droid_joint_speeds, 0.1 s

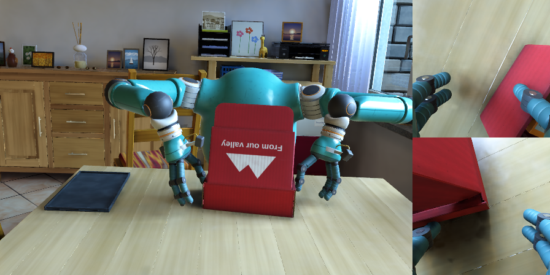R joints 116 61 -74 80 -67 74 -124, 610 -105 50, -1 42 -91, 97 -21 -11, 102, tips 0 -60 146, 12 59 147, -12 59 147. L joints 96 83 -53 115 -88 75 -2, 531 205 45, 23 -26 -94, 48 -81 34, 77, tips 0 49 146, 12 -45 146, -12 -45 146. Torso joints 311. Base. Camera 1553 61 422, -96 -14 -24, -15 99 3

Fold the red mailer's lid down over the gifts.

[0.06, 0.08, -0.04, -0.05, 0.09, 0.04, -0.08, 0.19, 0.000, 0.000, 0.000, 0.000, 0.000, 0.000, 0.000, 0.000, 0.000, -0.10, 0.20, 0.06, 0.09, 0.08, -0.10, -0.12, 0.30, 0.000, 0.000, 0.000, 0.000, 0.000, 0.000, 0.000, 0.000, 0.000, -0.004, 0.000, 0.000, 0.00]
